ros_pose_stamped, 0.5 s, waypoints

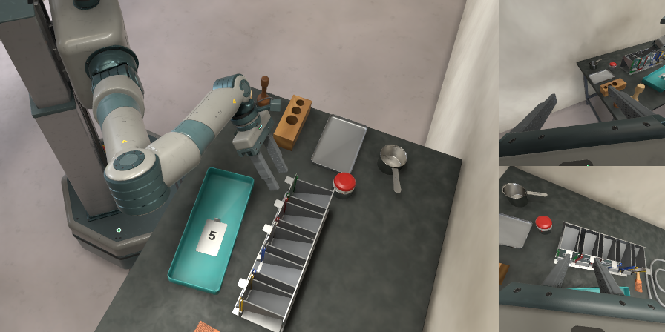R 399 -550 985, 30 -52 -80, -64 -73 23, 58. L 600 53 1122, 43 -75 -50, -86 -51 3, 128. Camera 102 -1121 2051, 19 50 -85, 95 -32 3
right_pose: {position: {x: 0.3992, y: -0.5496, z: 0.9852}, orientation: {x: 0.899, y: -0.301, z: 0.239, w: 0.210}}
right_gripper: {position: 0.0579}
left_pose: {position: {x: 0.5997, y: 0.0532, z: 1.1223}, orientation: {x: 0.757, y: -0.420, z: 0.429, w: 0.260}}
left_gripper: {position: 0.1280}

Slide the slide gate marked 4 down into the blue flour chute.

right_pose: {position: {x: 0.4264, y: -0.5359, z: 0.9895}, orientation: {x: 0.876, y: -0.337, z: 0.321, w: 0.124}}
right_gripper: {position: 0.0611}
left_pose: {position: {x: 0.5995, y: 0.0530, z: 1.1225}, orientation: {x: 0.756, y: -0.420, z: 0.430, w: 0.259}}
